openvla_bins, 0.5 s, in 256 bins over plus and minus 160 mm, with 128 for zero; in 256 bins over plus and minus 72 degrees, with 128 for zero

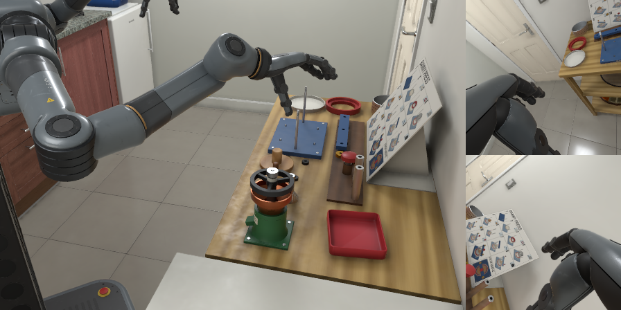R 164 -141 993, 57 67 47, 69 -70 18, 96, tips 17 -13 122, 29 106 123, 6 107 125, -18 107 121. L -250 -488 1503, 1 87 50, -88 24 -40, 96, tips 17 13 122, 29 -106 123, 6 -107 125, -18 -107 121. Camera 705, -1 -87 -50

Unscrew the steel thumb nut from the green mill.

91 184 103 136 135 181 255 128 128 128 128 128 128 128 128 128 128 128 128 128 128 128 128 128 128 255 128 128 128 128 128 128 128 128 128 128 128 128
